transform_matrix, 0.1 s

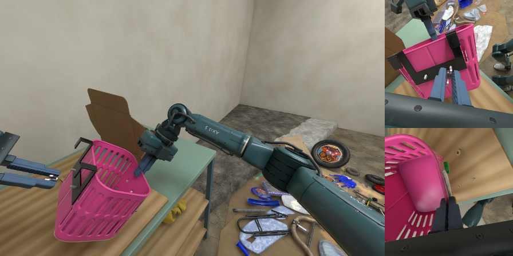R 484 99 162, -30 63 -72, 31 -65 -70, 2. L 381 243 264, 30 -62 -72, -92 2 -39, 12. Base. Camera 120 -12 504, 87 -12 -48, -13 -99 0
right matrix: 0.904 0.306 -0.297 0.484 0.427 -0.649 0.630 0.099 0.000 -0.697 -0.717 0.162; gripper: 0.002
left matrix: -0.254 -0.921 0.296 0.381 -0.782 0.016 -0.623 0.243 0.569 -0.390 -0.724 0.264; gripper: 0.012
base: 0.000 0.000 0.000

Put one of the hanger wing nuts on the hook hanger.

right matrix: 0.905 0.302 -0.300 0.483 0.426 -0.641 0.638 0.098 0.000 -0.705 -0.709 0.163; gripper: 0.000
left matrix: -0.266 -0.917 0.297 0.381 -0.779 0.023 -0.626 0.241 0.567 -0.398 -0.721 0.257; gripper: 0.000
